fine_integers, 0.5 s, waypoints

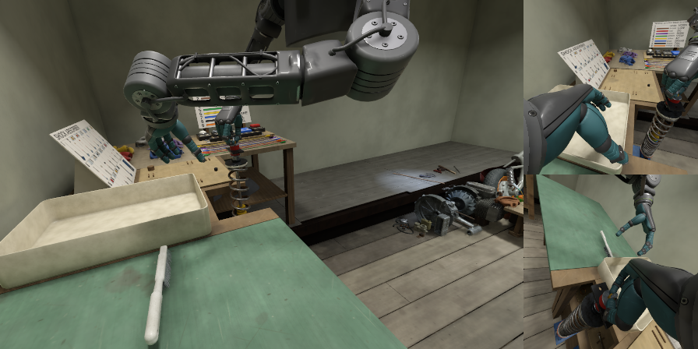R 323 -19 1002, -1 0 -100, 74 67 -1, 1, tips 16 34 107, 19 56 108, 7 44 63, -10 43 56. L 479 127 1032, -43 -25 -87, -51 86 0, 91, tips 15 6 124, 21 -99 125, 4 -100 125, -13 -99 121. Base. Camera 517 737 1182, -33 -88 -35, -93 37 -7
32279,-1866,100224,-12793,-28642,65,142,1639,3366,10653,1853,5596,10784,679,4421,6281,-998,4258,5593,47946,12692,103153,6933,-25432,1852,9061,1502,606,12410,2094,-9933,12511,442,-9977,12487,-1272,-9948,12146,0,0,0

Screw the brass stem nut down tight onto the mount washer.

32328,-1883,100338,-26085,-17546,-10,0,1942,4265,10154,1994,4762,10279,679,4472,6277,-997,4310,5589,47984,12836,103178,6940,-25441,1837,9064,1487,631,12422,2094,-9953,12516,449,-10009,12515,-1270,-9943,12153,-4,-2,1
